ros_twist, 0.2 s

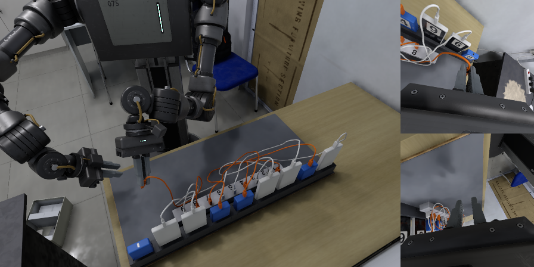R 515 -96 879, -34 57 -75, -92 -35 15, 20. L 627 25 982, 66 1 -75, 45 -80 39, 7. Base. Camera 975 181 1529, -68 0 -74, 6 100 -5

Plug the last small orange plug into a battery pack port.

right_twist: {linear: {x: -0.144, y: -0.155, z: 0.001}, angular: {x: -0.05, y: -0.42, z: 0.07}}
right_gripper: {position: 0.020}
left_twist: {linear: {x: 0.179, y: -0.103, z: 0.042}, angular: {x: 0.69, y: -0.09, z: -0.13}}
left_gripper: {position: 0.000}
cmd_vel: {linear: {x: 0.000, y: 0.000}, angular: {z: 0.00}}
